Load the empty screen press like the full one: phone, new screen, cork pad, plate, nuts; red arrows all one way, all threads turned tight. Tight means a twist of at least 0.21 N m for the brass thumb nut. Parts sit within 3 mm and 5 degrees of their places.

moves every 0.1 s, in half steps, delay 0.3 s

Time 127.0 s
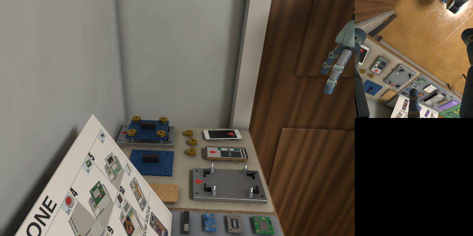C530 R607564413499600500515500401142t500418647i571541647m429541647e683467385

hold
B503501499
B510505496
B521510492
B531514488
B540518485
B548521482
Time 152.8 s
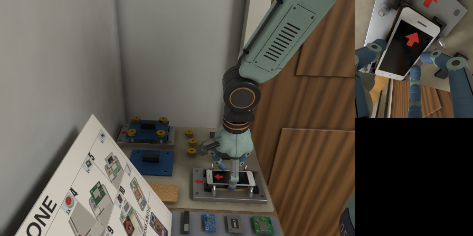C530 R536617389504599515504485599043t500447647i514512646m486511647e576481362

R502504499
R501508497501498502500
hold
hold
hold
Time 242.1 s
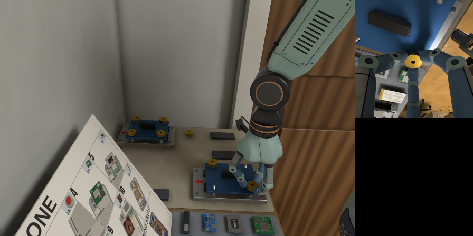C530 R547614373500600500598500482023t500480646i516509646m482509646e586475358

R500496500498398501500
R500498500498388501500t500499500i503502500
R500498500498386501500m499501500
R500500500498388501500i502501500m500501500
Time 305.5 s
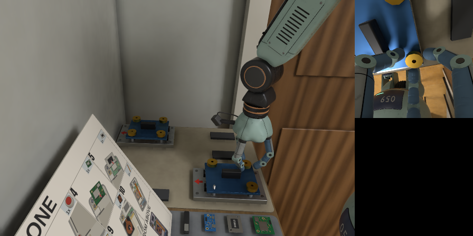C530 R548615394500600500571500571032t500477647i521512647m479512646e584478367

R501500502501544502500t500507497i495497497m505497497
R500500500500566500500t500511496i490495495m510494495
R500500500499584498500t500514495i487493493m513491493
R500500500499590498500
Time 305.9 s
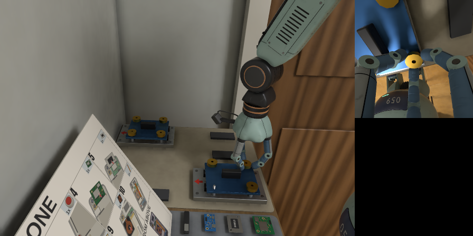C530 R548615394500600500579500561025t500479647i518510647m482511647e584478367

R500500500500592500500t500512495
R500500500502590499500m512490493
R502500499502582499500i487493493
R500500500500550500500
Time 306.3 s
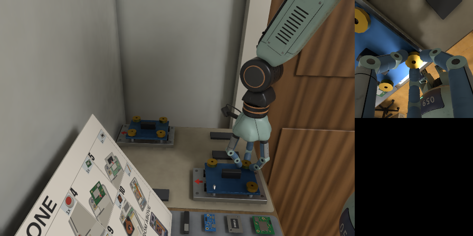C530 R548615394500600499600500507022t500482647i516509646m484511646e584478367

hold
hold
hold
R500500500500494500500t500506498i493497497m506495497
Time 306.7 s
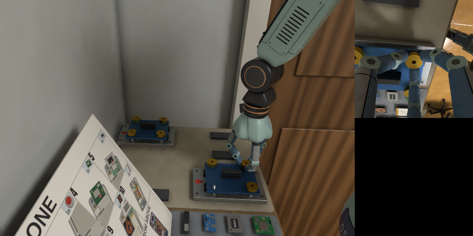C530 R548615394499600500588500453022t500482647i516509646m484511646e584478367

R500500500500486500500t500499500i499500500m501500500
R500498500500466500500t500498500i502501500m498501500
R500494500500442500500t500496500i504501500m497502500
R500494500500420500500t500496500i504501500m497502500
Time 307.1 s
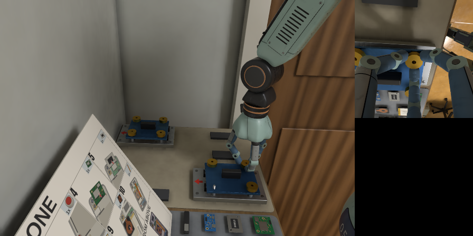C530 R548615394499600500589500454022t500482647i516510646m483511646e584478367

R500494500500404500500i503501500
R500496500500394500500t500498500
R500498500498394501500
R500500500498394501500
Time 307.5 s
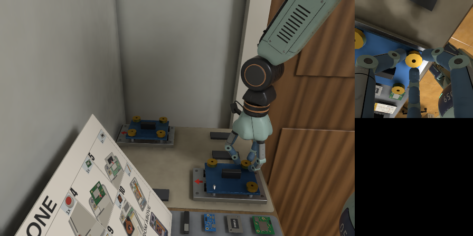C530 R548614394500600500600500493030t500477647i520511646m480512646e585477367

R500500500500394500500
R500500500500394500500
R500500500498396501500
R500500500498394501500
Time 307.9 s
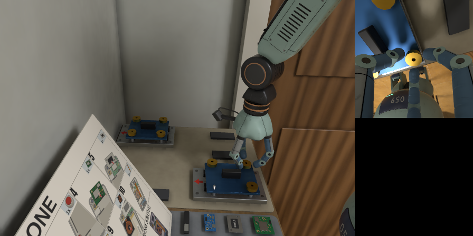C530 R548614394500600500574500567033t500475647i521512646m479513647e585477366

R500502500500394500500
R500504500500392500500
R500506500498394501500
R500508500498394501500
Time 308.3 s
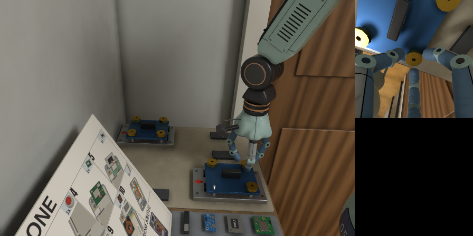C530 R548614394500600500503500600033t500475647i521512646m479513647e585477366

R500508500500402500500
R500504500500438500500
hold
hold
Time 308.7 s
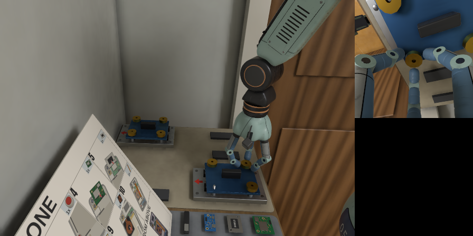C530 R548615394500600500429500571033t500475647i521512646m479513647e584478367

R500500500500500500500
hold
Rt500506500i496498500m504497500
hold
Rt500506500i496498500m504497500
Rt500501499i496498500m505497500
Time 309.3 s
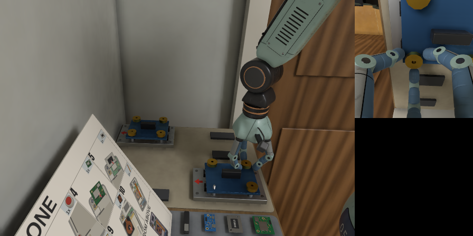C530 R548615394500600500413500549033t500475647i521512646m479513647e584478367

Ri501500500m502498500
Rt500512495i488493494m512493494
Rt500522489i476486485m523487484
Rt500522489i475486484m524486483
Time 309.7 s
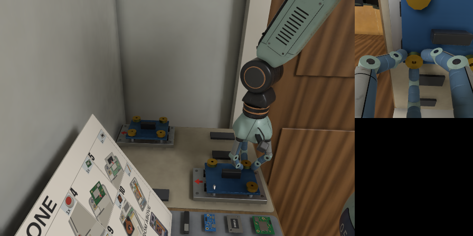C530 R548615394500600500413500549025t500479647i518510647m483510647e584478367

R500500500500502500500t500520490i477487486m522487485
R500500500500516500500i477486485
R500500500500534500500t500520490m523486485
R500500500500552500500t500521489i476486484m523485484
R500500500500570500500i475486484
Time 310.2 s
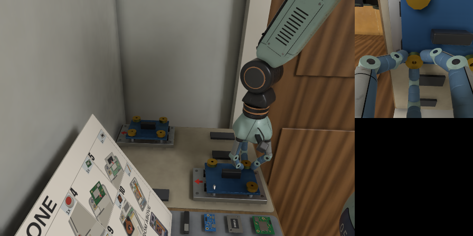C530 R548616394500600500414500551021t500482646i517510646m485510646e584478367

R500500500500588500500t500522488i474486483m524485483
R500500500502600499500m525484482
R498500501502608499500t500525487i471484480m527483480
R497500499500610500500t500526485i469483478m529482478
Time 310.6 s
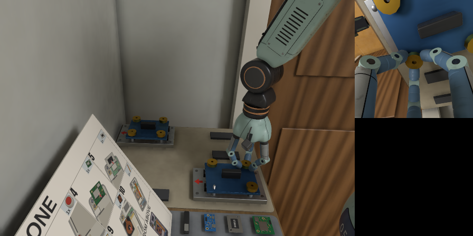C530 R548616394500600499445500584021t500482646i517509646m485510646e584478367

R498500501500602500500
R498500501502594499500
R500500500502580499500
R500500500500568500500
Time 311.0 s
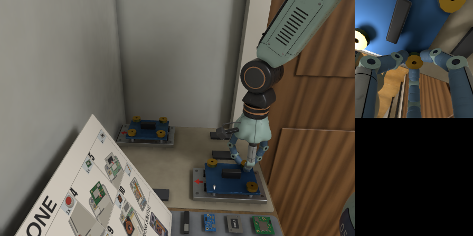C530 R548616394500600499522501598020t500482646i516510646m485509646e584478367

R498500501500556500500
R498500501500546500500
R500500500500538500500
R501500502500534500500m529480477
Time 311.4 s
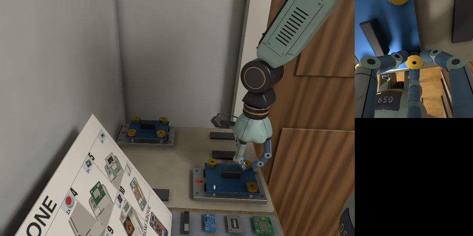C530 R548616394500600500572501570020t500482646i516509646m485510646e584478367

R501500502502530499500
R498498501502528499500
R499498503500524500500
R501500502500524500500i468485477m527479477
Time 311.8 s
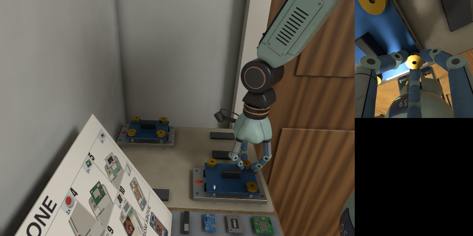C530 R548616394499600500589501546020t500482646i517508646m485510646e584478367

R501500502500522500500
R501498502500520500500
R501498502500518500500
R501500502499518498500i467486477m526478478
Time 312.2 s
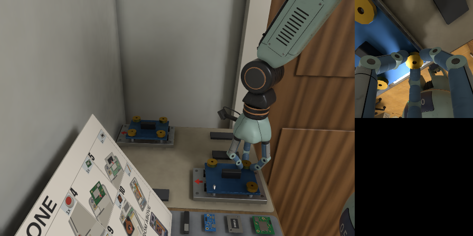C530 R548616394499600500596501529020t500482646i518508646m486511646e584478367

R501500502499518498500
R501498502500516500500
R501498502500516500500
R501500502500516500500i466487477m526477478
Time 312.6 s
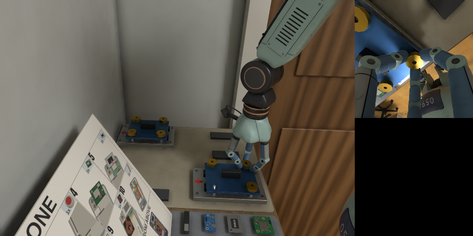C530 R548616394500600500599500516020t500482646i518508646m486511646e584478367

R501500502500516500500
R501498502500516500500
R501500502500514500500i466488477m525476478
R501500502500514500500
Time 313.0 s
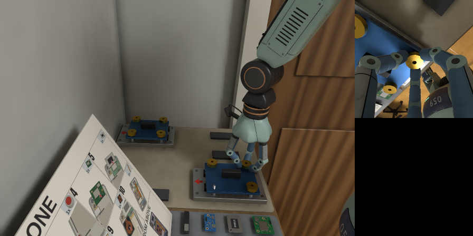C530 R548616394499600500600501505020t500482646i518508646m486511646e584478367

R501498502499514498500
R501500502499514498500
R501500502500514500500t501525486i465489477m525475478
R501498502500514500500
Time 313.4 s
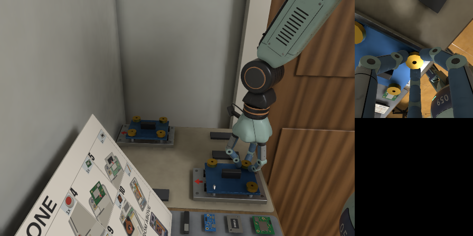C530 R548616394500600500600500493021t500482646i518508646m486511646e584478367

R501498502500512500500t501525485m524474477
R501500502500512500500
Rt501525485i465490476m524473477
hold
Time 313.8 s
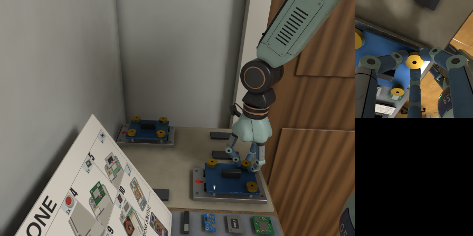C530 R548616394499600500599501484021t500482646i518508646m486511646e584478367

hold
R501498502500506500500t501525486i464491476
R501498502500510500500
R501500502500512500500
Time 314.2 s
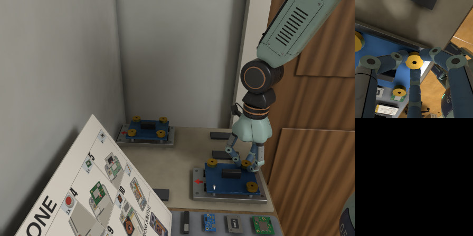C530 R548616394499600500598501482021t500482646i518508646m486511646e584478367

R501500502500512500500t501525486i464491476m524472477
R501498502499512498500t501525486m523472477
R500498500499510498500t501525486i464492476m523471477
R500500500500510500500t501526485m524471476
